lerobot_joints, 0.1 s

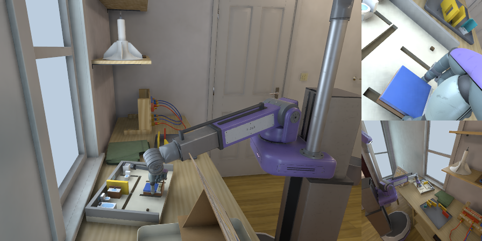R joints -28 78 149 -32 -95 121, 616 181 861, 4 1 -100, -1 -100 -1, 31, tips 15 11 122, 15 80 123, 7 33 75, -8 30 69, -17 31 61. Torso joints 692. Base. Camera 424 1068 1471, 8 -95 -30, -100 -9 1
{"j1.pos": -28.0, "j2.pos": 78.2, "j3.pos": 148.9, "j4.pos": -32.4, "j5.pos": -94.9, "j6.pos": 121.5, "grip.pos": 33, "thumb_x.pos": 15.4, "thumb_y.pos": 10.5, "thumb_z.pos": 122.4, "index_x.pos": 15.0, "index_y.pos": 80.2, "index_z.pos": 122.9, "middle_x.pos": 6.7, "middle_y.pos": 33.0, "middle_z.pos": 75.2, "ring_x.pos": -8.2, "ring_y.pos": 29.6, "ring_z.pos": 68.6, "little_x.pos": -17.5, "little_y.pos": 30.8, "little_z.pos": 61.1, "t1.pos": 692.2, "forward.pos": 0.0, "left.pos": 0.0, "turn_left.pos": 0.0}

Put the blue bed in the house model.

{"j1.pos": -27.9, "j2.pos": 78.0, "j3.pos": 151.2, "j4.pos": -32.2, "j5.pos": -95.1, "j6.pos": 121.2, "grip.pos": 18, "thumb_x.pos": 15.4, "thumb_y.pos": 16.0, "thumb_z.pos": 122.0, "index_x.pos": 15.9, "index_y.pos": 71.8, "index_z.pos": 122.7, "middle_x.pos": 6.7, "middle_y.pos": 32.9, "middle_z.pos": 75.0, "ring_x.pos": -8.4, "ring_y.pos": 29.6, "ring_z.pos": 67.4, "little_x.pos": -16.9, "little_y.pos": 30.9, "little_z.pos": 61.6, "t1.pos": 692.2, "forward.pos": 0.0, "left.pos": -0.2, "turn_left.pos": 0.0}
